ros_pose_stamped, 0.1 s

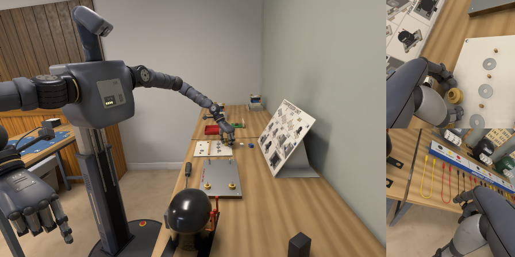R 431 -480 230, 0 0 -100, 100 0 0, 72, tips 15 -12 123, 15 105 124, 6 43 74, -10 40 66, -22 39 60. L 449 491 24, 0 0 -100, -92 40 0, 38, tips 15 -20 124, 23 -73 125, 6 -73 125, -10 -40 66, -22 -39 60. Base. Camera 873 -628 538, -48 82 -32, 88 48 -8
right_pose: {position: {x: 0.4311, y: -0.4801, z: 0.2299}, orientation: {x: 0.707, y: 0.707, z: 0.001, w: 0.001}}
right_gripper: {position: 0.0717}
right_thumb: {thumb_x: 0.0151, thumb_y: -0.0123, thumb_z: 0.1230}
right_index: {index_x: 0.0154, index_y: 0.1053, index_z: 0.1238}
right_middle: {middle_x: 0.0059, middle_y: 0.0435, middle_z: 0.0740}
right_ring: {ring_x: -0.0103, ring_y: 0.0401, ring_z: 0.0665}
right_little: {little_x: -0.0216, little_y: 0.0390, little_z: 0.0602}
left_pose: {position: {x: 0.4492, y: 0.4909, z: 0.0240}, orientation: {x: -0.549, y: 0.836, z: 0.001, w: 0.001}}
left_gripper: {position: 0.0380}
left_thumb: {thumb_x: 0.0149, thumb_y: -0.0202, thumb_z: 0.1242}
left_index: {index_x: 0.0235, index_y: -0.0732, index_z: 0.1251}
left_middle: {middle_x: 0.0063, middle_y: -0.0733, middle_z: 0.1251}
left_ring: {ring_x: -0.0100, ring_y: -0.0403, ring_z: 0.0659}
left_little: {little_x: -0.0216, little_y: -0.0388, little_z: 0.0598}
base: {forward: 0.0000, left: 0.0000, turn_left: 0.000}

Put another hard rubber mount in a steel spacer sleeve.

right_pose: {position: {x: 0.4311, y: -0.4802, z: 0.2298}, orientation: {x: 0.707, y: 0.707, z: 0.001, w: 0.000}}
right_gripper: {position: 0.0713}
right_thumb: {thumb_x: 0.0149, thumb_y: -0.0120, thumb_z: 0.1231}
right_index: {index_x: 0.0158, index_y: 0.1056, index_z: 0.1242}
right_middle: {middle_x: 0.0059, middle_y: 0.0435, middle_z: 0.0739}
right_ring: {ring_x: -0.0104, ring_y: 0.0401, ring_z: 0.0671}
right_little: {little_x: -0.0214, little_y: 0.0390, little_z: 0.0600}
left_pose: {position: {x: 0.4495, y: 0.4910, z: 0.0243}, orientation: {x: -0.549, y: 0.836, z: 0.001, w: 0.001}}
left_gripper: {position: 0.0340}
left_thumb: {thumb_x: 0.0149, thumb_y: -0.0242, thumb_z: 0.1242}
left_index: {index_x: 0.0235, index_y: -0.0702, index_z: 0.1251}
left_middle: {middle_x: 0.0063, middle_y: -0.0693, middle_z: 0.1251}
left_ring: {ring_x: -0.0101, ring_y: -0.0403, ring_z: 0.0658}
left_little: {little_x: -0.0213, little_y: -0.0387, little_z: 0.0598}
